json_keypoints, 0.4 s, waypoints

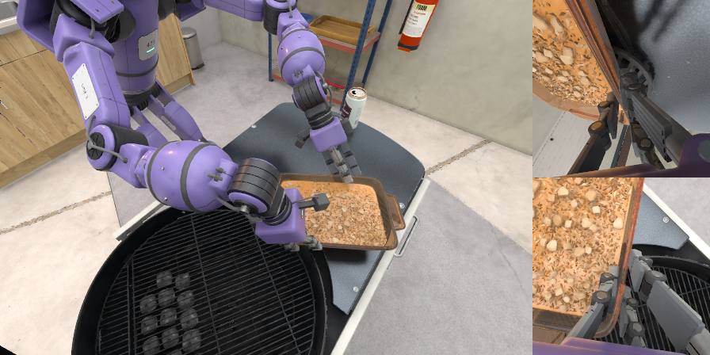R 791 -339 93, 35 21 -91, 37 -93 -7, 9. L 826 -101 87, 62 -18 -76, -27 86 -43, 9. Camera 828 -577 624, -30 54 -79, 89 46 -2
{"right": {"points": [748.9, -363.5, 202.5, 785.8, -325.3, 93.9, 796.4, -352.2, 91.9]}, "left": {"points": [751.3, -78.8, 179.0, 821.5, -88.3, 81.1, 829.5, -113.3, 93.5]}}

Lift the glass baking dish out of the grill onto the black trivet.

{"right": {"points": [789.5, -302.4, 202.9, 830.7, -273.6, 93.5, 836.9, -293.1, 92.6]}, "left": {"points": [811.5, -17.0, 183.2, 882.7, -39.3, 88.7, 887.2, -56.3, 98.2]}}
